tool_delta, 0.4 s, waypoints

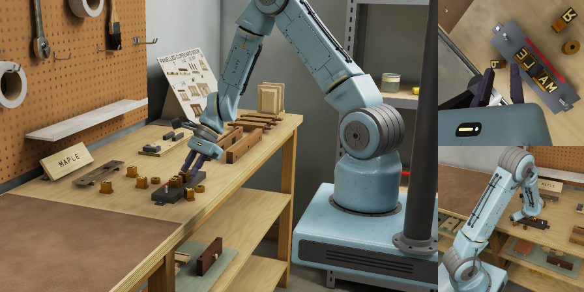R -80 479 1425, -48 79 -37, -60 1 80, 29. Base. Camera 551, 0 28 96, 100 -1 0

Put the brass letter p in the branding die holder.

R505477511488501515500 B500500500
